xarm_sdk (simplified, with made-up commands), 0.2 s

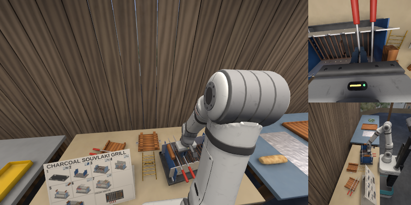R 363 -73 172, -1 0 -100, -15 99 0, 5. Base. Camera 13 142 799, 84 -8 -54, -9 -100 0
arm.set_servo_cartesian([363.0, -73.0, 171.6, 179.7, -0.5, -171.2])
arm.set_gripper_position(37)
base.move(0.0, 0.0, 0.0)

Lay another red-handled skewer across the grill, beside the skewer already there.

arm.set_servo_cartesian([362.1, -72.9, 159.5, 179.7, -0.5, -171.2])
arm.set_gripper_position(0)
